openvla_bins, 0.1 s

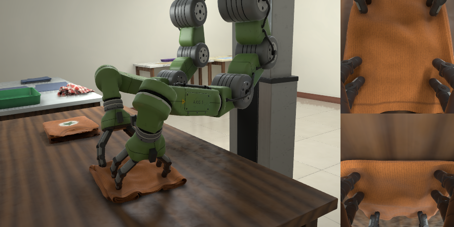R -140 135 942, 21 97 -13, 90 -14 42, 115, tips 18 -66 147, 18 66 146, -18 65 147, -18 -65 147. L -79 158 823, -18 74 64, 89 -15 43, 110, tips 18 63 146, 18 -63 146, -18 -63 147, -18 63 146. Base. Camera 1156, -5 -97 -24

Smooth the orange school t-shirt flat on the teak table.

128 128 128 128 128 128 233 128 128 128 128 128 128 128 128 128 128 128 128 127 128 130 128 128 128 223 128 128 128 128 128 128 128 128 128 128 128 128 128 128 128
